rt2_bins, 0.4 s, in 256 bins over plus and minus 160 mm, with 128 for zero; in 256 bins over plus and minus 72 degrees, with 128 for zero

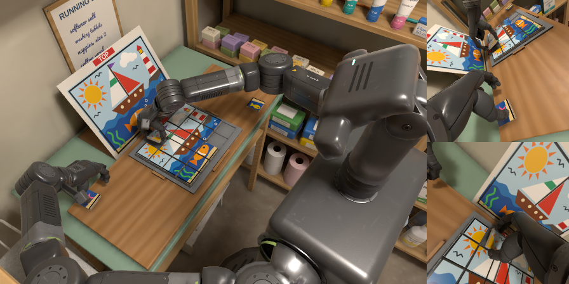R 574 -43 73, -14 -2 -99, 98 15 -14, 47, tips 15 14 124, 24 76 125, 6 76 125, -10 43 56, -22 42 51. L 567 207 69, 0 0 -100, -23 97 0, 60, tips 16 -9 125, 23 -84 125, 7 -84 126, -10 -40 66, -22 -39 60. Base. Camera 17 349 911, 37 -47 -80, -78 -63 1

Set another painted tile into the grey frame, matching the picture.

0 128 130 128 128 129 126 168 128 128 128 128 128 128 128 128 128 128 128 128 128 128 128 136 147 126 127 128 129 96 128 128 128 128 128 128 128 128 128 128 128 128 128 128 128 128 128 128
